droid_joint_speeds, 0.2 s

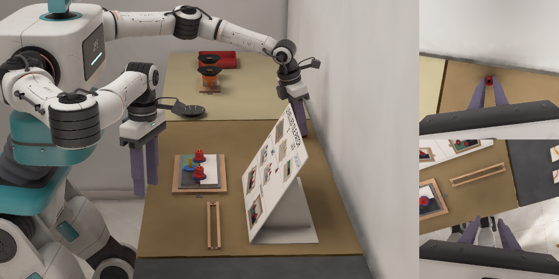R joints 94 58 -94 139 -89 88 -79, 295 -198 112, 0 0 -100, -33 -95 0, 51. L joints 87 33 -108 45 -87 63 -143, 669 386 23, 23 10 -97, 39 -92 0, 21. Torso joints 271. Base. Camera 578 -1612 822, -9 92 -39, 100 9 -1

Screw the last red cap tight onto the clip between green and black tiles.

[0.00, 0.00, 0.00, 0.00, 0.00, 0.00, 0.00, 0.60, 0.14, 0.10, -0.03, 0.24, -0.07, 0.06, 0.18, 0.91, 0.000, 0.000, 0.000, 0.00]
